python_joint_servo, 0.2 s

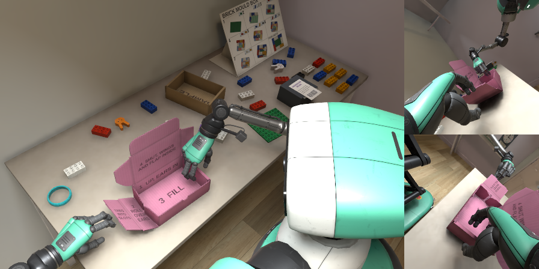R joints 49 41 -43 100 82 -83 -51, 462 -118 64, 1 -7 -100, -4 100 -7, 47, tips 15 18 124, 23 79 125, 6 81 124, -10 40 65, -21 39 59. L joints 28 51 -23 78 137 -79 -93, 473 228 84, 8 -70 -71, -8 71 -70, 39, tips 15 -20 124, 24 -74 125, 6 -74 125, -10 -40 66, -21 -39 60. Torso joints 244. Base. Camera 8 378 945, 46 -51 -73, -70 -71 5
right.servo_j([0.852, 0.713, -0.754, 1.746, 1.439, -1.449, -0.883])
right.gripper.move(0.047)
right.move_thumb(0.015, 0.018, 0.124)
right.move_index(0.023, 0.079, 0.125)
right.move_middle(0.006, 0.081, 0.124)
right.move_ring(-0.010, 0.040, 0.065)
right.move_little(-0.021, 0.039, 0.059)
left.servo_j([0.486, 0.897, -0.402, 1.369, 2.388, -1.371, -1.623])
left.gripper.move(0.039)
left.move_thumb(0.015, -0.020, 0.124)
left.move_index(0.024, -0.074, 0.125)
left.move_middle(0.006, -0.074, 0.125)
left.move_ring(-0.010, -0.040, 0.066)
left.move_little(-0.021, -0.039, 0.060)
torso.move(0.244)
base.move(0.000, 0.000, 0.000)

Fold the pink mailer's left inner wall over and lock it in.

right.servo_j([0.846, 0.712, -0.756, 1.742, 1.435, -1.442, -0.889])
right.move_index(0.023, 0.077, 0.125)
right.move_middle(0.006, 0.078, 0.125)
right.move_ring(-0.010, 0.040, 0.066)
right.move_little(-0.022, 0.039, 0.060)
left.servo_j([0.480, 0.891, -0.400, 1.369, 2.392, -1.370, -1.628])
